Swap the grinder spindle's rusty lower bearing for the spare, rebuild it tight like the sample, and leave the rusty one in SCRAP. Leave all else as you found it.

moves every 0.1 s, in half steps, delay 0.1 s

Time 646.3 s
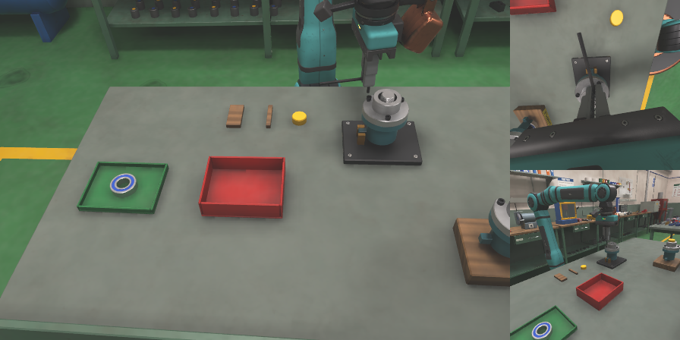C547 R542628423502600500502500600004

R501496467500642500500
R509498467500640500500
R519498468498636501500
R527498473499634502500
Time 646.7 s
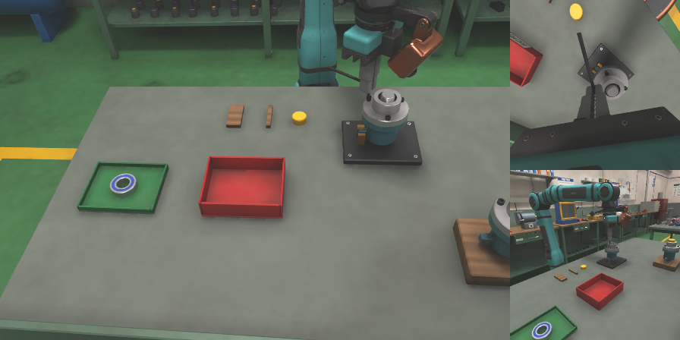C547 R542628418501600499575499566004

R531496479500632500500
R530498485500630500500
R532500488500630500500
R530500492500632500500
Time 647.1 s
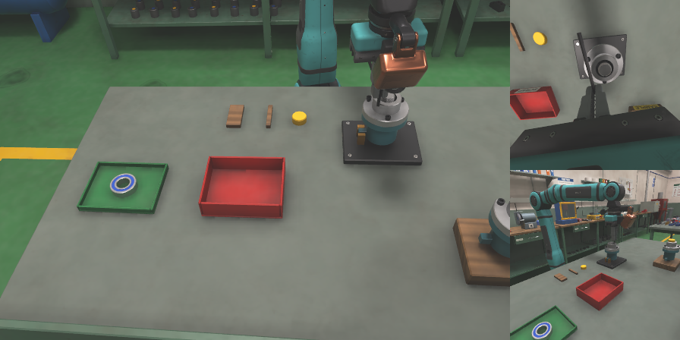C547 R547628413500600499600500494004

R526500498500634500500
R520500500500634500500
R513500501500636500500
R507500498500636500500
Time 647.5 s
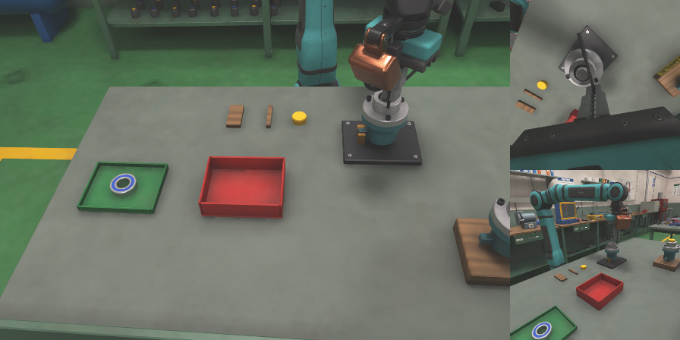C547 R551628412499600499567500426004

R504500498500638500500
R501502496500640500500
R500502498500642500500
R498502498500632500500
